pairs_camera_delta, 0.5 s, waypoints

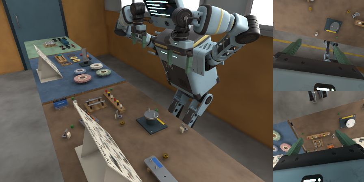R 15 -301 1217, 3 88 46, 50 39 -77, 110. L 189 -111 854, 3 88 47, -50 -39 77, 110. Base. Camera 701, -3 -88 -47

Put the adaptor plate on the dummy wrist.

R: position x=+1 y=-1 z=+1 | L: position x=+1 y=-1 z=+1 | base forward=+41 left=+78 turn_left=+0.1
